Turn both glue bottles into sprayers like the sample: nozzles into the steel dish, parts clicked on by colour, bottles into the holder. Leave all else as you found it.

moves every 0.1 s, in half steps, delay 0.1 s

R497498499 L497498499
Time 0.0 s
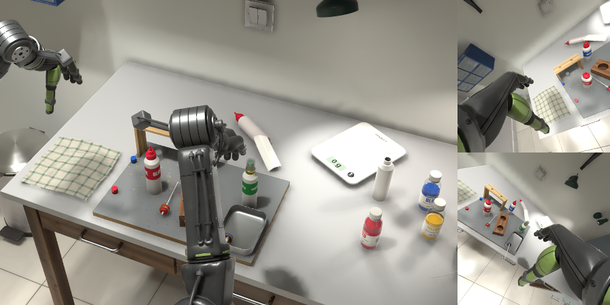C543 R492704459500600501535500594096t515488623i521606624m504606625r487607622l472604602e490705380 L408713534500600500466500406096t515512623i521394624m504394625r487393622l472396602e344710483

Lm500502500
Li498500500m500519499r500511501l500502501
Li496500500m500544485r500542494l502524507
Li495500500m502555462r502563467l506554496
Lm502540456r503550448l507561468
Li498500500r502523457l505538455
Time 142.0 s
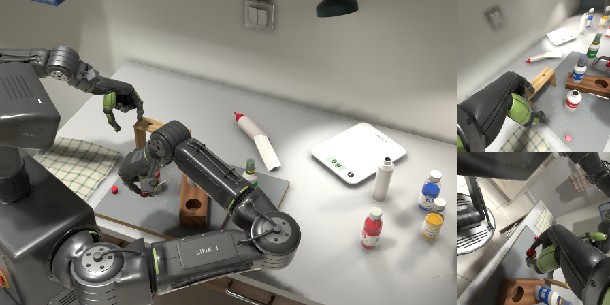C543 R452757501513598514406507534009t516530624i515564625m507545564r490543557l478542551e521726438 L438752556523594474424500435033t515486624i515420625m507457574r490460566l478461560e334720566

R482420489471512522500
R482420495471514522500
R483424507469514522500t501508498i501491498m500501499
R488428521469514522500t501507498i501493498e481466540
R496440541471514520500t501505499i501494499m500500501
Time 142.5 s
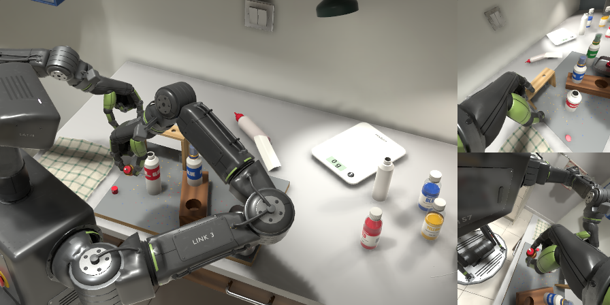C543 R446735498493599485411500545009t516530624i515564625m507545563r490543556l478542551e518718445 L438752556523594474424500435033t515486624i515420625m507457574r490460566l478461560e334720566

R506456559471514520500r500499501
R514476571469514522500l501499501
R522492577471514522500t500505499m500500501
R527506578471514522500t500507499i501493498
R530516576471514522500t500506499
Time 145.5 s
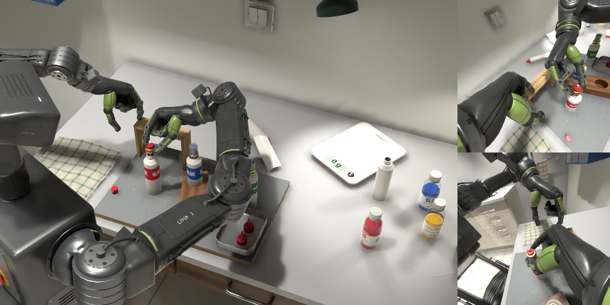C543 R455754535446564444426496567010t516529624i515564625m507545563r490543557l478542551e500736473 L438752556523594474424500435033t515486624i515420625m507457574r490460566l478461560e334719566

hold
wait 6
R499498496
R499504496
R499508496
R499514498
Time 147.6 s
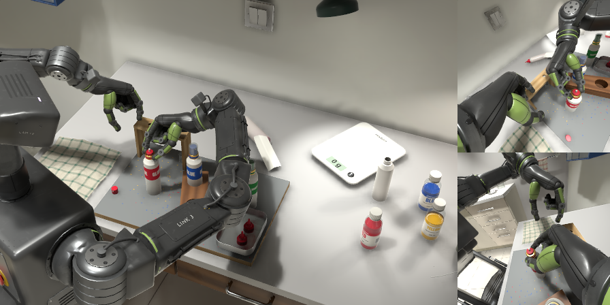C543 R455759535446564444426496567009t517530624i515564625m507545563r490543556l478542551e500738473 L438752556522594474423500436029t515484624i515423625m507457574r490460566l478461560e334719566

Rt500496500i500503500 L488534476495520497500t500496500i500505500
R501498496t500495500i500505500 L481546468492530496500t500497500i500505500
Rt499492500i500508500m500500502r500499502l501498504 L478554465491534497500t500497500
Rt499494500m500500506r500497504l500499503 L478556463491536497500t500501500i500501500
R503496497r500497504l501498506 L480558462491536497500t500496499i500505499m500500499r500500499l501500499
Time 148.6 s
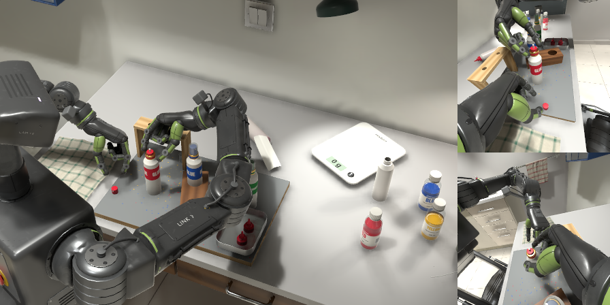C543 R456757535446564444426496567023t516520624i515574626m506543573r490539563l479539559e500738473 L428780539506587452401500487017t515476624i515431626m506457574r490460566l479461559e327729563

R520450491e506470498 L497512490497508499500
R528442474m500500501r500501501e520468483 L498502494
R532444450r500501501e537478459
R536452430e549488436
R540474414e554500424
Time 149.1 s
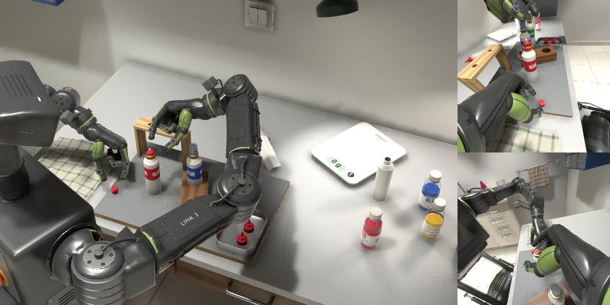C543 R463744528447564445426496567023t516520624i515574626m506543574r490540565l479539559e504731469 L428782538505587450400501492019t515477625i515430625m507457574r490460566l479461560e327730563

R536498409e549514417
R532522410e542526413
R531540413e534534414
R530556417e526534416 Le503494501
R528564422e519530421
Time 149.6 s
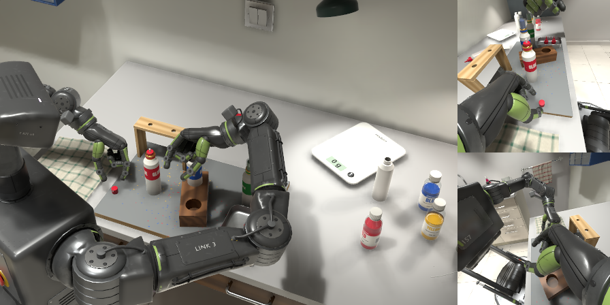C543 R473749505446564445426496567023t516520624i515574626m506543574r490540566l479539559e518735446 L428782538505587450400501492019t515477625i515430625m507457574r490460566l479461560e327730563

R524566430
R522562438
R517548455
R512532471
R504514486500500500500
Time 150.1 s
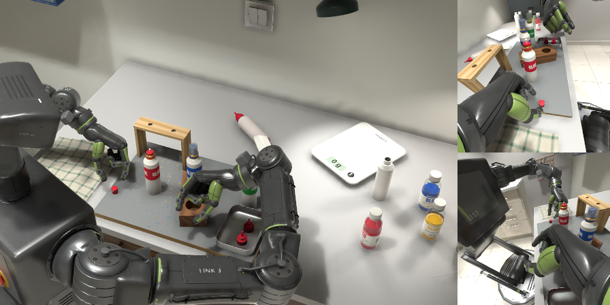C543 R479765489446564445426496567023t516520624i515574626m506543574r490540566l479539559e521743428 L428782538505587450400501492019t515477625i515430625m507457574r490460566l479461560e327729563

R501502496
hold
hold
L501502496
L500508494
L499514492
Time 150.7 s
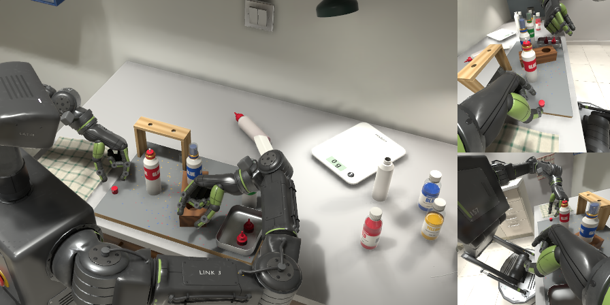C543 R480766488446564445426496567023t516520624i515574626m506543574r490540566l479539559e521744427 L428783537505587450400501492019t515477625i515430625m507457574r490460566l479461560e327729563

L501518489
L500518487
L498518488t500494500i500504500
L499514490
L499508492t500494500i500504500
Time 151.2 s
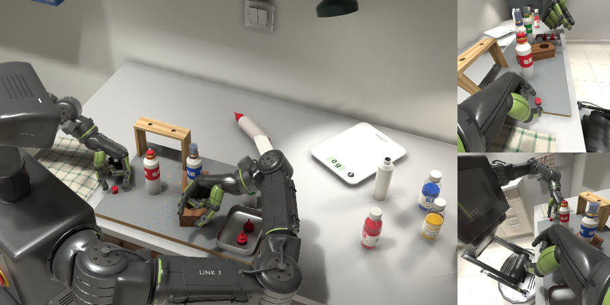C543 R480766489446564445426496567023t516520624i515574626m506543574r490540566l479539559e522744427 L428788535505587450400501492017t515476625i515430625m507457574r490460566l479461560e328730564

Lt500495500i500504500
Lt500496500i500504500
Lt500495500i500504500
Lt500495500i500505500
Lt499495500i500505500
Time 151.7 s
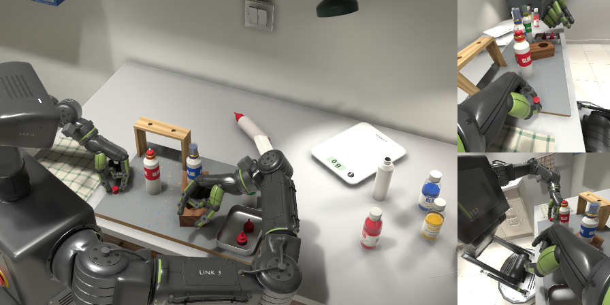C543 R480766489446564445426496567023t516520624i515574626m506543574r490540566l479539559e521744427 L428789534505587450400501492005t515467625i515437625m507457574r490460566l479461560e329731564

Lt500498499i500501499
Lt500493497i501506498m500500499r500500499l500500499
L500494500t501487495i502511496m500500497r500500497l500500497
L499484504t501490497i502510497
L503466510500502500500t500495499i501506499m500500497r500500497l501500497
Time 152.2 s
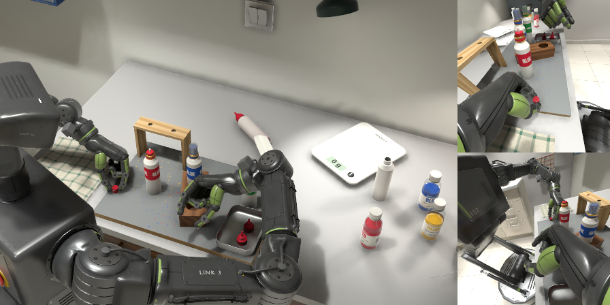C543 R480766489446564445426496567023t516520624i515574626m506543574r490540566l479539559e521744427 L428788535505587450400501492002t516465624i516439625m507457573r490460564l479461558e329731564

L508450512498502501500m500500497r500500497l501500498
L516434512m500500497r500500497l500500498
L525420511498500501500t500494498m500500497r500500497l500500498
L534412508
L542412501501500502500m500500497r500499498l500499498e543472518
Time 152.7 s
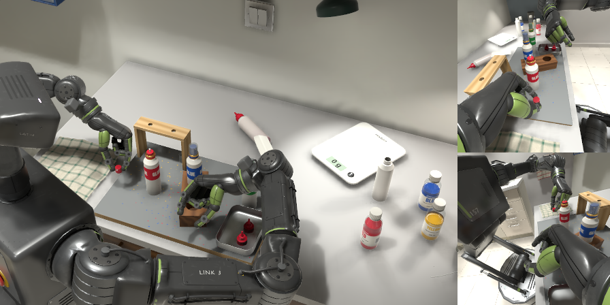C543 R480766489446564445426496567023t516520624i515574626m506543574r490540566l479539559e522744427 L432772539504586449400500493003t515466624i516439626m507457568r490460560l479460554e330728565

L551416496503500503500e559466521
L558422492505500503500e569462520
L560442485m500499499r500498499
L559460481
L545480484499500498500
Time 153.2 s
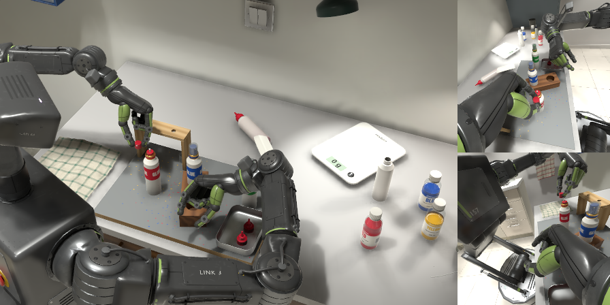C543 R480766488446564445426496567023t516520624i515574626m506543574r490540566l479539559e522744427 L448752537502587451400499493003t515466624i516439626m507456565r490458558l479460553e346719570

L527492487499500496500
L512498492499498496500
hold
hold
hold
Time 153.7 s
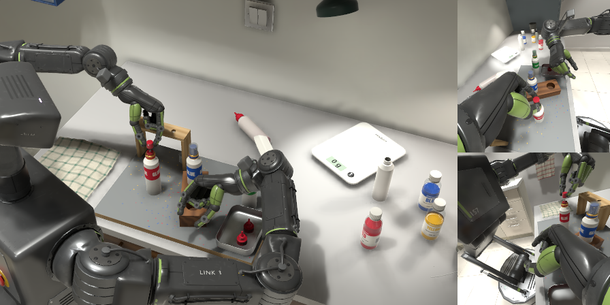C543 R480766488446564445426496567023t516520624i515574626m506543574r490540566l479539559e522744426 L453751535504587450400500492004t515466624i516439626m507456565r490458558l479460553e353718572

L497500499499500498500
L496502499499500496500t501493499i500506498
L496504499499500496500
L496508499499500496500
L497514499499500496500
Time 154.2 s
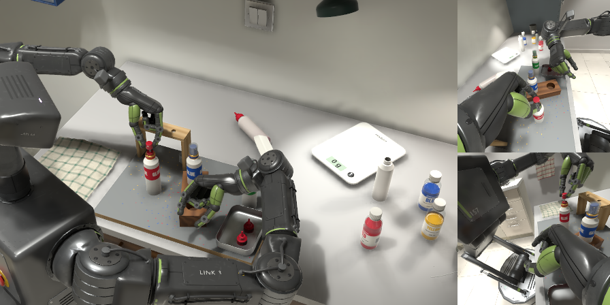C543 R480766488446564445426496567023t516520624i515574626m506543574r490540566l479539559e522744426 L453752536506586450400503492004t516466625i515439625m507456565r490458558l479460553e352719571

L498516501
L498512501
L499508498
hold
Lt499492497i501508497m500500499r499500499l500499499
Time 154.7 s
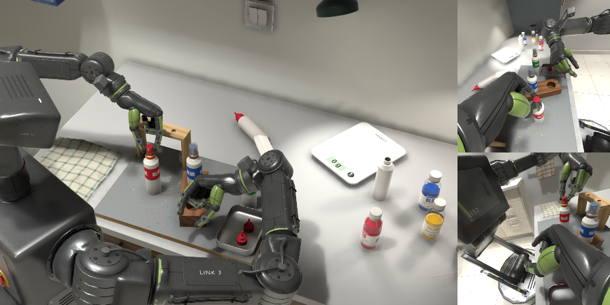C543 R480766488446564445426496567023t516520624i515574626m506543574r490540566l479539559e522744426 L453755536508586449400504492003t516465625i515439625m507456565r490458558l479460553e351721571

Lt500490497i502510497m500500498
Lt500489496i502511496r500499498l500499499
Lt499491497i501509497r500499499
Lt500497499i500503499m500500501r500500501
L497502499t500501500i500499500r500501501l500501501
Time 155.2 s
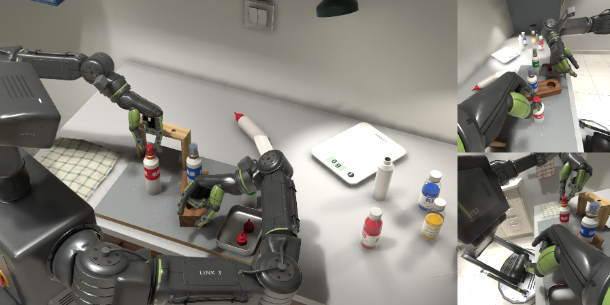C543 R480766488446564445426496567023t516520624i515574626m506543574r490540566l479539559e521744427 L453755536507586449400504492003t517465624i516439625m507456563r490457556l478458551e351721571

Lt500503500i500497500
Lt500505500i500495500
Lt499513500i500488500m500499503r500502503l500500502
Lt499510500i500492500m499500504r500503504l501500503
Lt499507500m499500506r500501506l501501503
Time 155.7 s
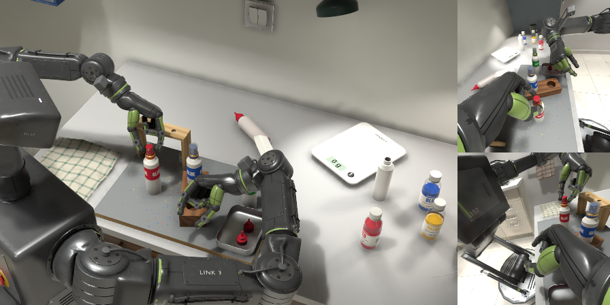C543 R480766488446564445426496567023t516520624i515574626m506543574r490540566l479539559e522744427 L453756536507586449400504492017t516475625i515430625m507455566r490459559l478459553e350721571

Lt499502500m499501505
Lm500501505r500499503l500500502
Lr500500502l500500502
Lr500500502
L497496497m500500501l500500502
hold
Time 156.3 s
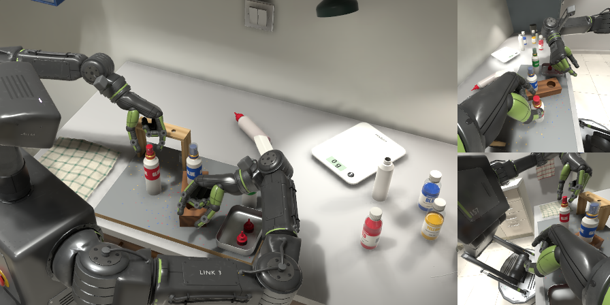C543 R480766488446564445426496567023t516520624i515574626m506543574r490540566l479539559e522744426 L453755536507586449400504492022t515479625i516428625m506457573r490460565l478460558e350721571

L497496499l500500501
L497494499
L497490499l501501501
L497482499502500499500
L496474499506500500500
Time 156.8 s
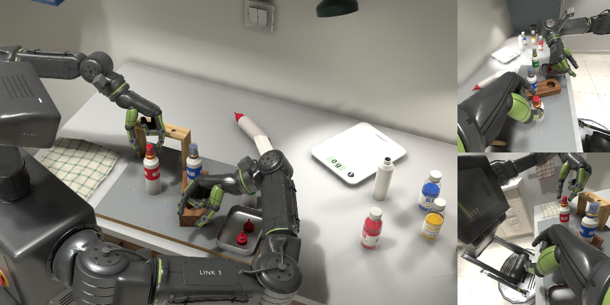C543 R480766488446564445426496567023t516520624i515574626m506543574r490540566l479539559e522744426 L452754536507586449400504492022t515479625i516428625m506457574r490460566l478460559e350721571

L494470502515500500500
L492470502521500500500
L489476499527500500500e496466495
L484486495532500500500e496470495
L482498489534500500500e496474495
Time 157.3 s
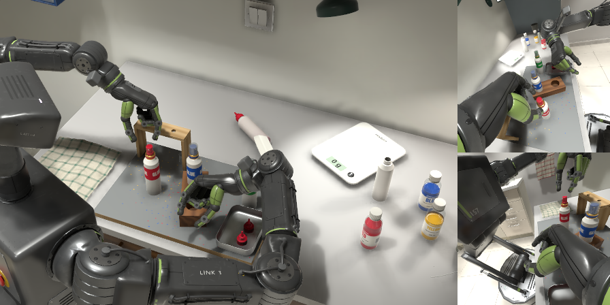C543 R480766488446564445426496567023t516520624i515574626m506543574r490540566l479539559e522744426 L450748537507594466400505493022t515479625i516428625m506457574r490460566l479461560e350715571

L481506487529498499500e496480495
L486506488521498500500e499490498
L491506490515500500500
L496510493
L499514496503500501500
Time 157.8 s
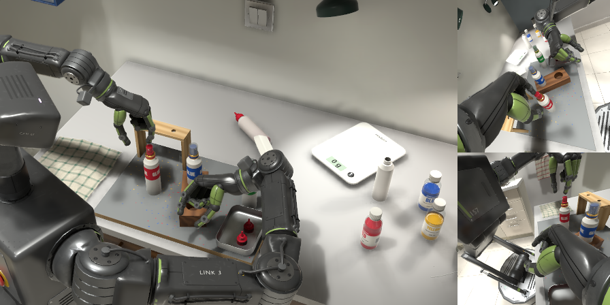C543 R480766488446564445426496567023t516520624i515574626m506543574r490540566l479539559e522744427 L447750535507599486400506493022t515479625i516428625m506457574r490460566l479461560e349711570

L500516500
L497520499
L496526499i499500501
L496532499
L496536499
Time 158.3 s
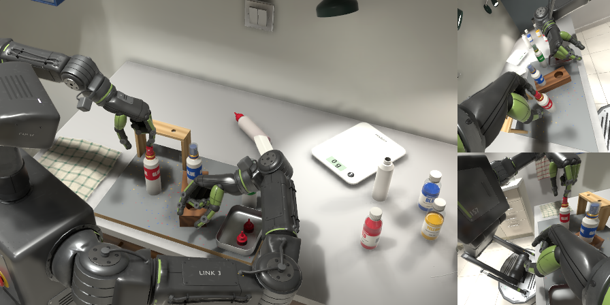C543 R480766488446564445426496567023t516520624i515574626m506543574r490540566l479539559e521744427 L447752535509599487401508493021t515479625i516429624m506457574r490460566l479461560e349712570

L496540499
hold
L494538500i499497502
L494530500i499496502
L494520500
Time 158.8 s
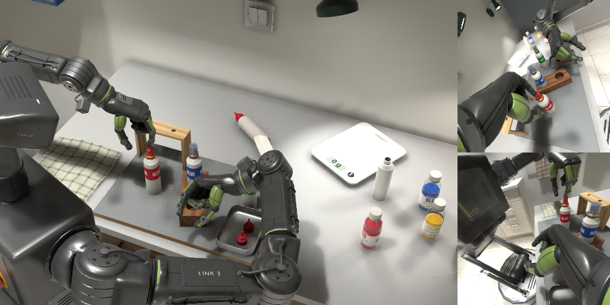C543 R479766488446564445426496567023t516520624i515574626m506543574r490540566l479539559e521744427 L447752535512599488401511493020t515479625i515430624m506457574r490460566l479461560e348713570

L494512500i499496502
L496502499
L497496499i499497501
L499490498t500499500i500503500
L506488498504500505500t500493499i501510498l500500499
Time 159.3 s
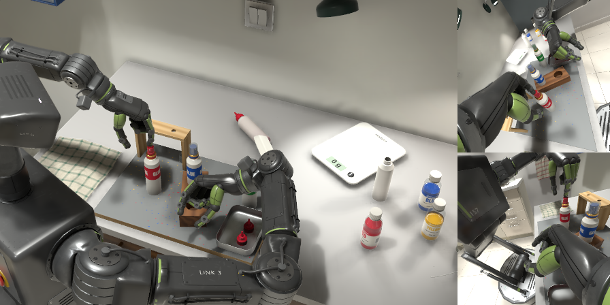C543 R480766489446564445426496567023t516520624i515574626m506543574r490540566l479539559e521744427 L446751535507599487400506493023t515479625i514426627m506457574r490460566l479461560e349712570

L513490496510500505500t501489498i502515497m500500497r500500497l500500498
L523494495514500506500t500498500i500502499m500500501r499500500l500500501e544470499
L530496495517500507500m500500501r500500501l500500501
L523508495514500506500
L514518498509500501500
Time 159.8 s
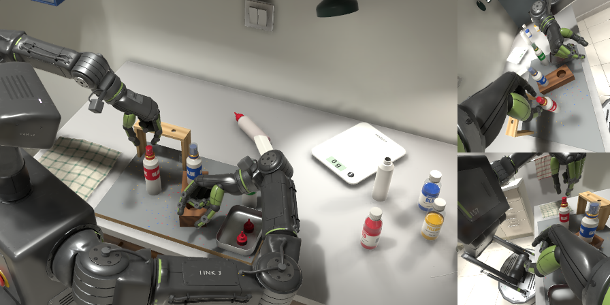C543 R480766488446564445426496567023t516520624i515574626m506543574r490540566l479539559e522744427 L452750535501600498400501494014t515474624i515433625m506457574r490460566l479461560e358706570

L504522499504500501500
L497518499
L497508499
hold
hold
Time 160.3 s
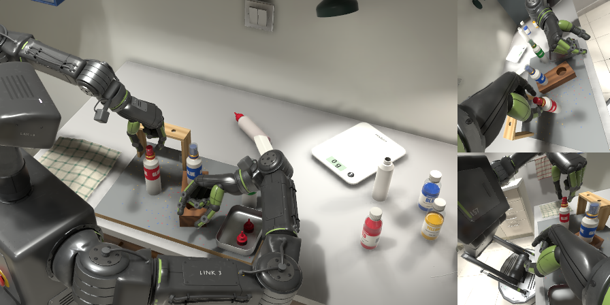C543 R480766488446564445426496567023t516520624i515574626m506543574r490540566l479539559e522744426 L453755535500600500400500494015t515475624i515432625m506457574r490460566l479461560e362707570

hold
hold
L499498498t500494500i500503500
hold
Li500504500
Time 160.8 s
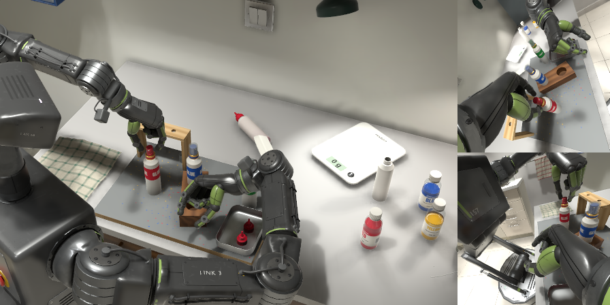C543 R480766488446564445426496567023t516520624i515574626m506543574r490540566l479539559e522744426 L453755535500600500400500494012t515472624i515433625m506457574r490460566l479461560e362707570

L499498498t500496500i500504500
Lt500496500i500504500
Lt500496500i500504500
Lt499496500i500504500
Lt500497499i500503499
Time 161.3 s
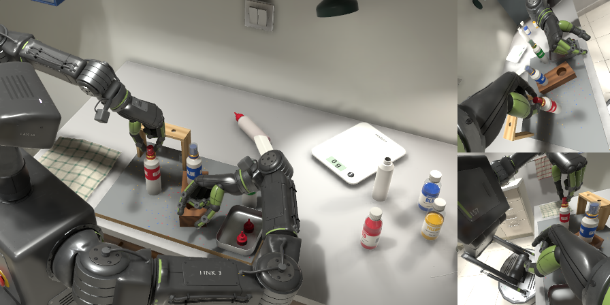C543 R480766488446564445426496567023t516520624i515574626m506543574r490540566l479539559e522744426 L453755535500600500400500494004t515467625i515438625m506457574r490460566l479461560e362707570

L499494498t501491497i502509497m500500498r500500498l500500498
L499488498t502485494i503514494m500500497r500500497l501500497
L497486499t502483494i503515495m500500497r500500497
L497486499i502515495m500500497r500500497l501499497
Lm500500497r500500497
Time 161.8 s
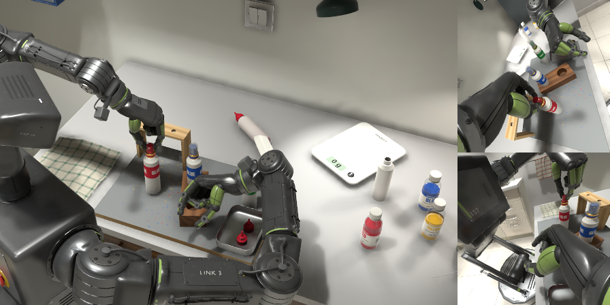C543 R480766488446564445426496567023t516520624i515574626m506543574r490540566l479539559e522744426 L453753535500600500400500494002t515465624i517439625m506456571r490460563l479461557e362706570

Lm500500497r500500497l500500498
L499498498m500500497r500500497l500500498
hold
Lm500500497r500499497l500499498
L497500499
L497504499m500500497l500499498
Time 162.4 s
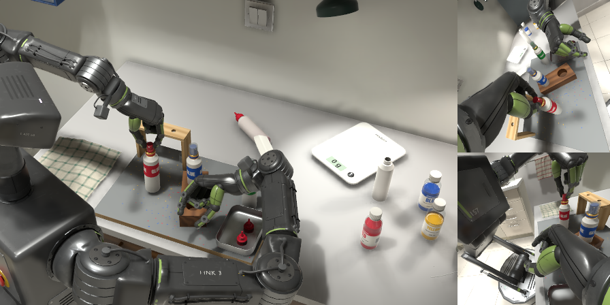C543 R480766488446564445426496567023t516520624i515574626m506543574r490540566l479539559e522744426 L453752535500600500400500494002t515465624i516439625m506456566r490459558l479460553e362706570

L497508499m500499498r499499499
L497510499
L496508499
L494506502t502488496i502512496m500500499r500499499
L492502502t501496499i501504499m500500499r501500500
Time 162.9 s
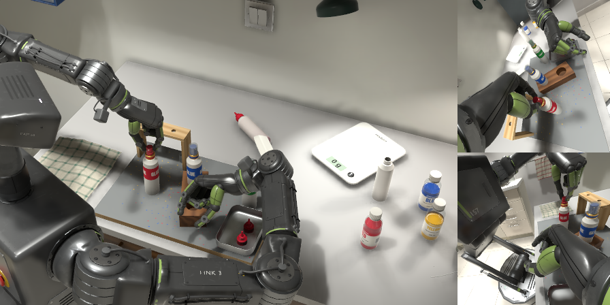C543 R480766488446564445426496567023t516520624i515574626m506543574r490540566l479539559e522744426 L453755535500600500400500494003t515465624i516439625m507455563r490458557l478459551e361707570

Lt500501500i500499500m500500501
L496498499t500503500i500497500m500500501r500501500
L495498497t500505500i500495500
Lt500510500i499492500m500501505r499500503l500500503
L497494499t500508500i499495500m500501507r500501504l500501503
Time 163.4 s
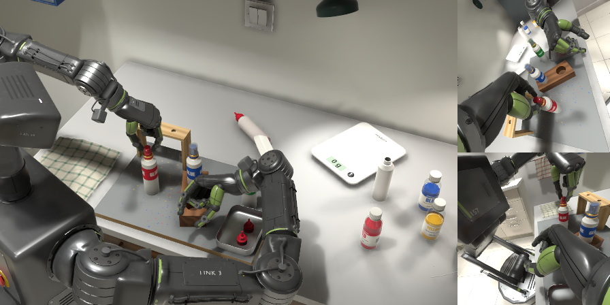C543 R480766488446564445426496567023t516520624i515574626m506543574r490540566l479539559e522744426 L452755535500600500400500494009t515469624i516435625m507455564r490459557l478459551e360707571

L497484499m500501507r500499505l500502506
L498472501t500501500m500500505r500501505
L499464509496500499500m500500502r500501504l501501504
L498460521491498499500i500499500m500500502r500501503
L499464549485496499500r500500502l501500502
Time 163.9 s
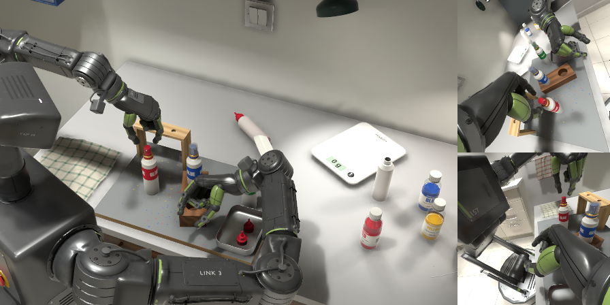C543 R480766488446564445426496567023t516520624i515574626m506543574r490540566l479539559e522744426 L451749537501600498400501493017t515476624i515431625m507457572r490460564l479461558e359706570

L500470573478494497500m500500502l500500501e463518501
L502476592471494495500e465524501
L504482604469494495500
L507492607467492496500
L510502604467492496500
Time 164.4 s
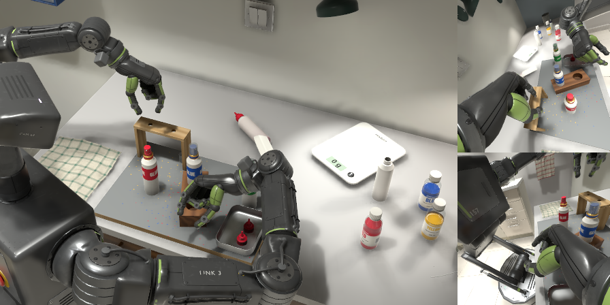C543 R480766488446564445426496567023t516520624i515574626m506543574r490540566l479539559e522744426 L452742559506596474401503487017t515476624i516430625m507457574r490460566l479461559e351711570

L514518598469492495500
L520534590469492495500
L525554574469492495500
L528570554469492495500e542544506
L529584526469490495500e539550504
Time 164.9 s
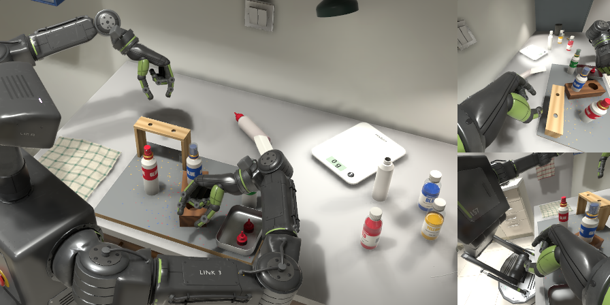C543 R480766489446564445426496567023t516520624i515574626m506543574r490540566l479539559e522744426 L456749581512585449402503480017t515476624i516430625m507457574r490460566l479461559e358722573

L530592501469490495500e530552501
L529594478472492496500
L528588462478494497500
L523580453484496497500
L520570450
